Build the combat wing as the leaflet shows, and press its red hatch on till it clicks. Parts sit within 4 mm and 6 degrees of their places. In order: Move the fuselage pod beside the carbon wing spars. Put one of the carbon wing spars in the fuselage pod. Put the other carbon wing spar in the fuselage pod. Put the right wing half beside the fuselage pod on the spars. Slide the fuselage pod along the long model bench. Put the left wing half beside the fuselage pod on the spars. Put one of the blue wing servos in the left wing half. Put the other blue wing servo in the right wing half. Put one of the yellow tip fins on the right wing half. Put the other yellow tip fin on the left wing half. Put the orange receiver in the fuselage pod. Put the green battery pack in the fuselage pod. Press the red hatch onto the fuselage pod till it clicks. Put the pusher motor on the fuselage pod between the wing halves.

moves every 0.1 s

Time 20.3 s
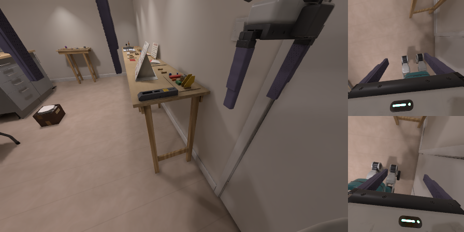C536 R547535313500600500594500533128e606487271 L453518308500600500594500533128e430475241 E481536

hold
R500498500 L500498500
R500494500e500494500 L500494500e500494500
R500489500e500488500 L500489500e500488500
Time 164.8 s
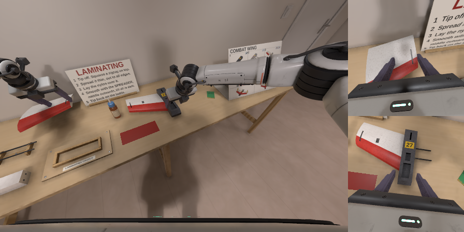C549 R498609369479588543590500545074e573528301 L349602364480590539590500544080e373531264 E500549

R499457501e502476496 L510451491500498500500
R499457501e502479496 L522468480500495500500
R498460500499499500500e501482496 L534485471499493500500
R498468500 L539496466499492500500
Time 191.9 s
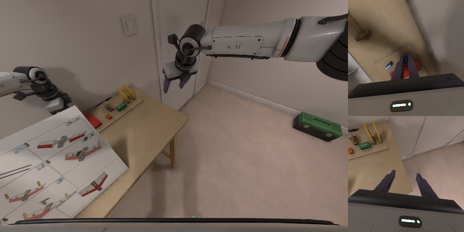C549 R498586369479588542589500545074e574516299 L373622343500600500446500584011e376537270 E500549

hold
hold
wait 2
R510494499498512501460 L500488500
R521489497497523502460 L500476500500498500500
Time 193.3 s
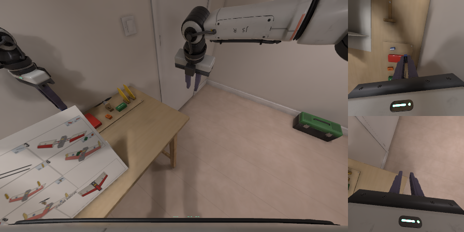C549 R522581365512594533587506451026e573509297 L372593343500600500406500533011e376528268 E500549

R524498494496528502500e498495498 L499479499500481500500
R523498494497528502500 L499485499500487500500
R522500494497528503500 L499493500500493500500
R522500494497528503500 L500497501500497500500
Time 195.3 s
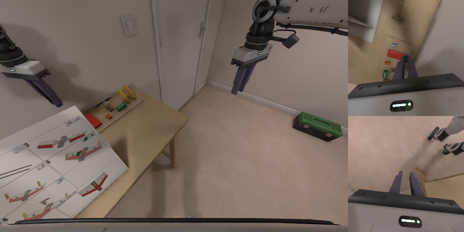C549 R569578353506600497411504455026e596508288 L372587343500600500401500516011e376525268 E500549

R520498497502527503500e516497488
R519499497503527503500e515496488
R515499497502522503500
R510499498501515502500
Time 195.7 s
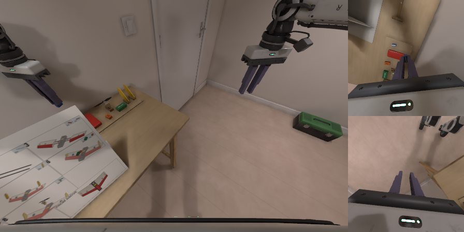C549 R576578352500600499400500490026e603507283 L372587343500600500401500516011e376525268 E500549

R505499500501508501500
R502500500
R501500500
hold
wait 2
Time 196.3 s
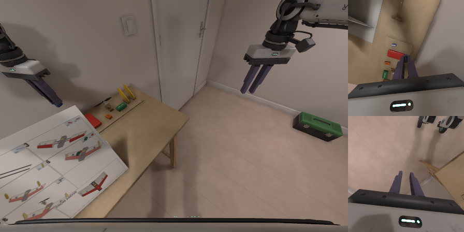C549 R577577352500600500400500494026e604507282 L372587343500600500401500516011e376525268 E500549

B496500500
B486500501
B473500503
B460500505
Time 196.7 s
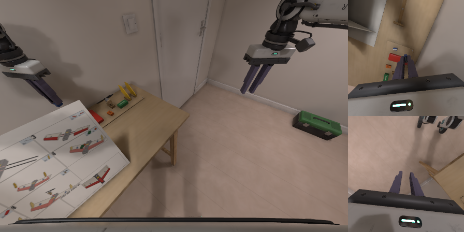C549 R577578352500600500400500494026e604507283 L372587343500600500401500516011e376525270 E500549

B449500506
B443500506
B440499506
B442499506
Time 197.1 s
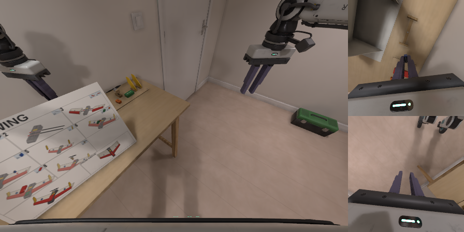C549 R577577352500600500400500494026e604507282 L372587343500600500401500516011e376525268 E500549

B446500506
B455500505
B466500504
B479500502
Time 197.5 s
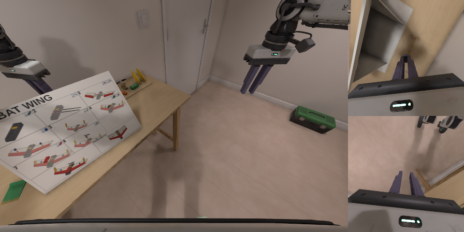C549 R577577352500600500400500494026e604507283 L372587343500600501401500516011e376525270 E500549

B492500502
B502500506
B506500514
B508500523
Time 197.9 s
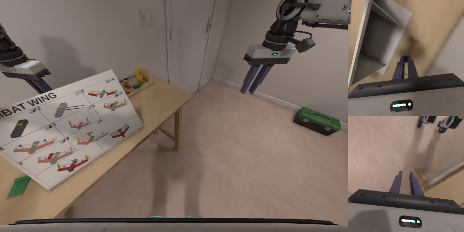C549 R577578352500600500400500494026e605507280 L372587343500600500401500516011e376525269 E500549

L498500498 B510500533
R498499500 B513501542
B516501550
B518501557
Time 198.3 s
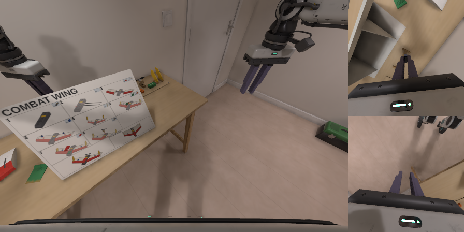C549 R577577352500600500400500494026e605507278 L372587343500600500401500516011e377525270 E500549

B520501563
R500500500 L499500499 B522501568
B523501573
B524502576
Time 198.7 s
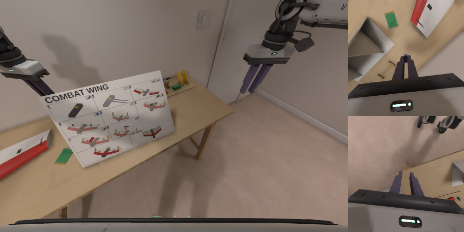C549 R577577352500600500400500494026e606507277 L371587343500600500401500516011e377525270 E500549

R499500500 B525502578
B526502580
B525502580
B525502579
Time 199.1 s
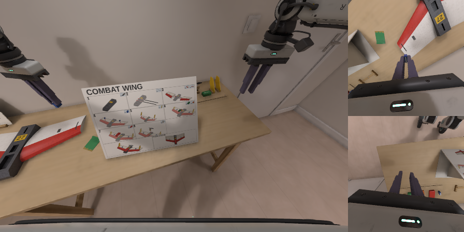C549 R576578352500600500400500494026e606507277 L371587343500600500401500516011e377525270 E500549

L500500499 B524502576
B523502573
B522501568
B520501563
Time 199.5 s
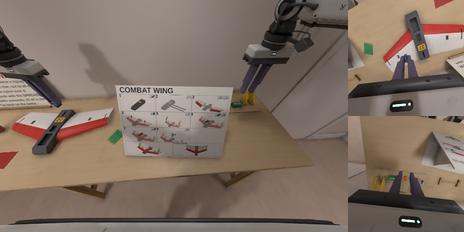C549 R576577352500600500400500494026e605507278 L371587343500600500401500516011e377525269 E500549

B518501556
B516501549
R501500499 L501500500 B513500541
B510500533
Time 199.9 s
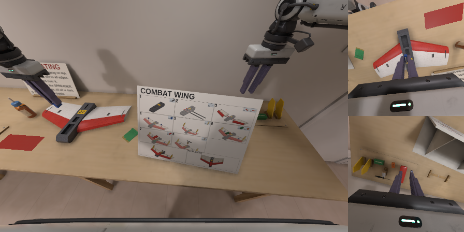C549 R577578352500600500400500494026e605507280 L372587343500600500401500516011e376525268 E500549

L501499500 B507500524
B505500514
R501499499 L501500501
hold
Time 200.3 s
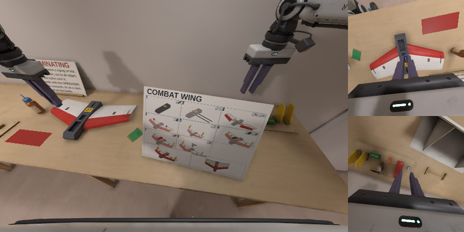C549 R577577352500600500400500494026e604507282 L372587343500600500401500516011e376525268 E500549

hold
R500500500
hold
hold
hold
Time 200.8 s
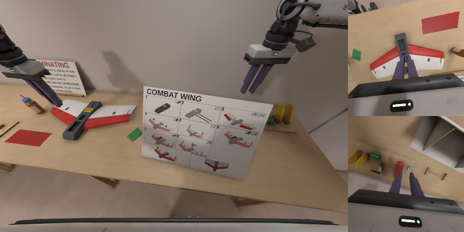C549 R577577352500600500400500494026e604507282 L372587343500600500401500516011e376525268 E500549

R498512502 L511506504501500499500
R495525504 L523513509501499498500
R494536507500499500500 L534518514501499497500
R493542508 L540521517502499495500
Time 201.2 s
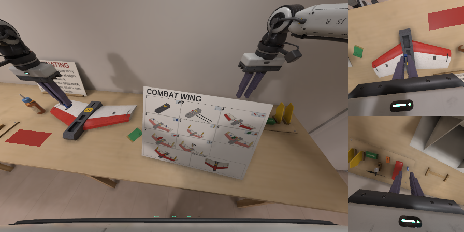C549 R576584353500600500400500494026e603511284 L379591346502600501401502515011e378527271 E500549

R492545508500499500500 L542523518503499495500
R492544508500499500500 L542523517503499495500
R494535507 L543523517503499495500
R496524504501499500500 L543523517503499495500
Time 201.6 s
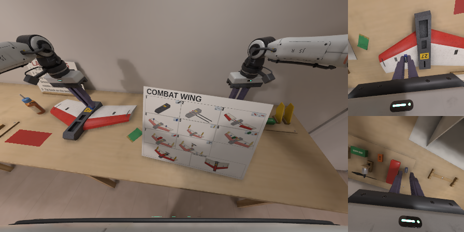C549 R572604356500600499400500493026e600519290 L397601353509600505401508514011e382531277 E500549

R497512502 L540523516502499496500
R499505501 L534524514502499496500
L520520508
R500500500 L507515502
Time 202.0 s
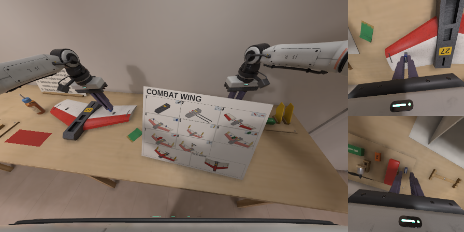C549 R571609357500600500400500492026e599521290 L413612360515599508402514513011e387536282 E500549

L500508500
L499503500
hold
hold
L500500500
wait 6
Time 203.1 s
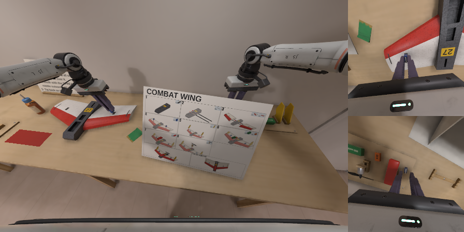C549 R571609357500600500400500492026e599521290 L414614360515599508402514513011e387537282 E500549

L501503500
L501506500
L500507500
L500506500
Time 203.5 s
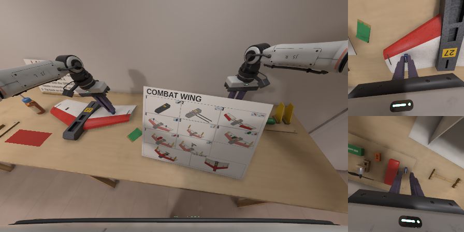C549 R571609357500600500400500492026e599521290 L414616360515599508402514513011e387538282 E500549

L499504499
L498502498
L498502499499500503500e503496503
L500502500497500506500e510495509
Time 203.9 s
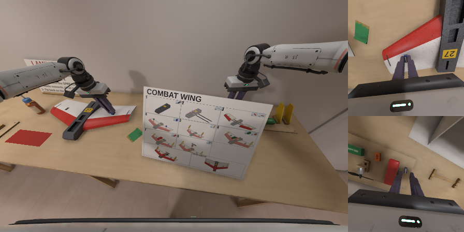C549 R571609357500600500400500492026e599521290 L413618360512599507401511513011e388538283 E500549

L502501501496500507500
L501502500496500507500
L501502501497500507500
L501502500497500506500
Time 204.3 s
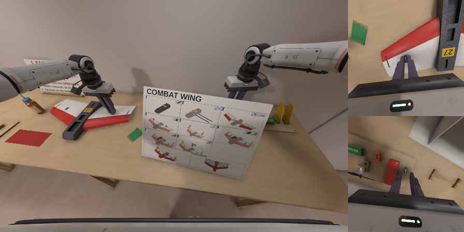C549 R571609357500600500400500492026e599521290 L414619360502600501401502512011e393537287 E500549

hold
L500500500
hold
hold
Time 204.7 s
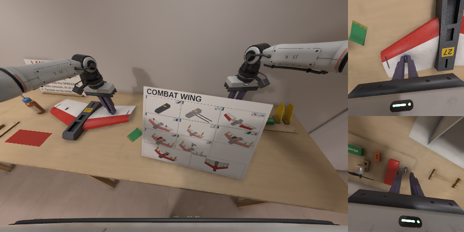C549 R571609357500600500400500492026e599521290 L414619360500600500401500512011e395536289 E500549

L500503501
L499505501500500500515
L499504501
hold
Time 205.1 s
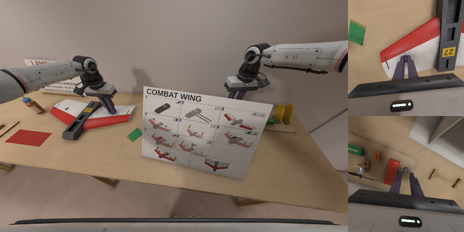C549 R571609357500600500400500492026e599521290 L414620360500600500401500512011e395537289 E500549

hold
hold
hold
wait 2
R501508499500501500500
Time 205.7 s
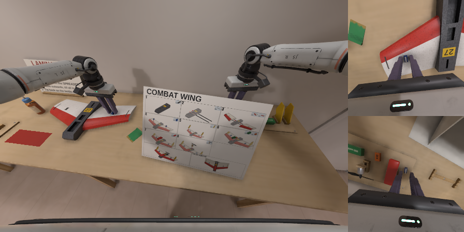C549 R571609357500600500400500492026e599521290 L414620360500600500401500512026e395537289 E500549

R501517499500502500500
R501521500
R500521500
R500520500e501515502
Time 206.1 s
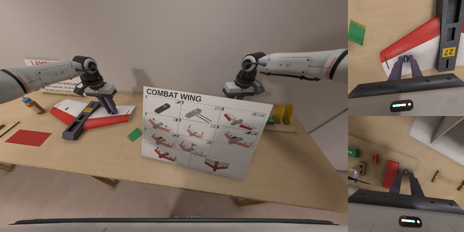C549 R572617357500600500400500494026e599525291 L414620360500600500401500512026e395537289 E500549

R500519499e500514503
R501512500
R500503500500500500500
R500500500
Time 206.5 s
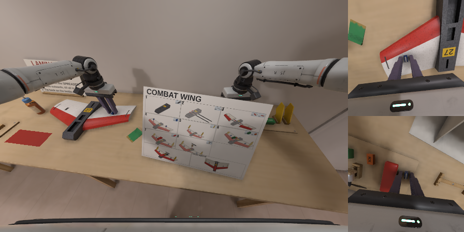C549 R572622357500600500400500494026e599529292 L414620360500600500401500512026e395537289 E500549

R500500500500500500474
R500500500
hold
hold
hold
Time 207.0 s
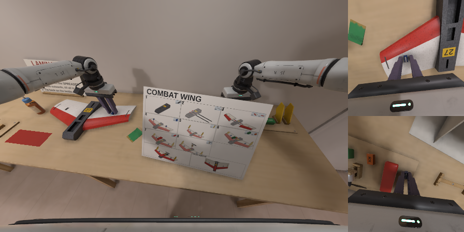C549 R572622357500600500400500494011e599529292 L414620360500600500401500512026e395537289 E500549

hold
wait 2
R500486500 L500492500
R501471498500502500500 L500483500
R506464489500512500500 L501475500
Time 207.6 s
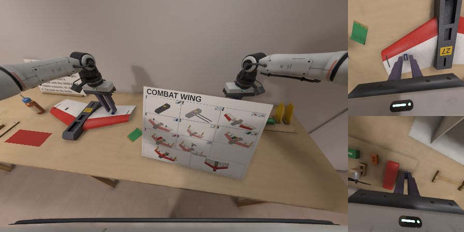C549 R572614356500600500400500497011e600526291 L414615360500600500401500512026e395536288 E500549

R512465479500523500500 L502472500
R516466473499528500500 L502476500
R516468472499529500500 L501484500
R516468472499530500500e525490473 L500492500
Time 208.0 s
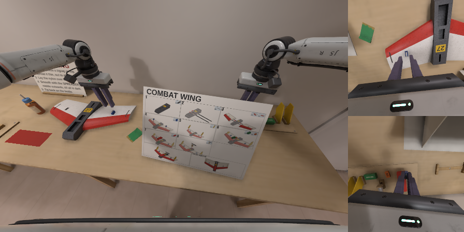C549 R579599345500600501408500538011e611516280 L414606360500600500401500512026e395531288 E500549

R516468472499530500500 L500497500
R516468472499530500500
R516468472499530500500
R516468472499530500500 L500500500
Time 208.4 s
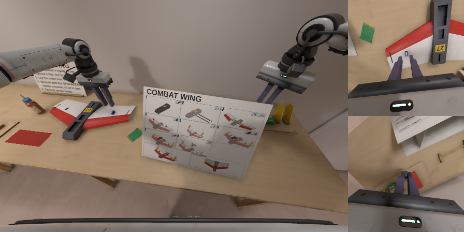C549 R585587334500600501430499571011e621513267 L414606360500600500401500512026e395531288 E500549

R516468472499530500500
R516468472499530500500
R516469473499529499500e510495475
R513475478499523499500
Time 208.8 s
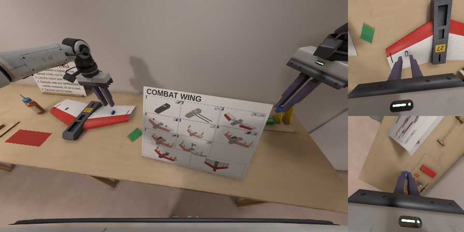C549 R593571321500600501472499596011e627511255 L414606360500600500401500512026e395531288 E500549

R508483485499516500500
R505491493499509500500
R502496498499504500500
hold
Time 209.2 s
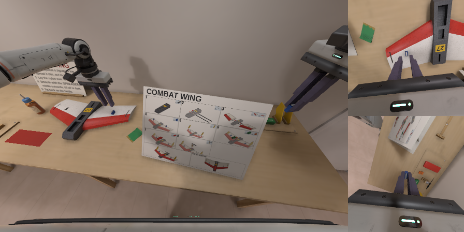C549 R595568318500600500484500599011e628511251 L414606360500600500401500512026e395531288 E500549

R500500500
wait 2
B498500501
B491500504
B481500509
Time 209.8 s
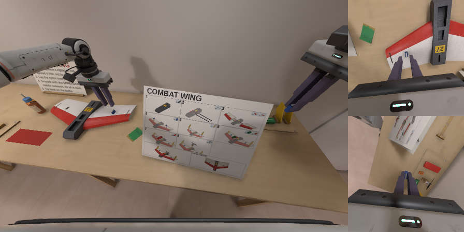C549 R595568318500600499484501599011e628511251 L414606360500600500401500512026e395531287 E500549

B471500515
B462499519
B454499523
L499499499 B447499526
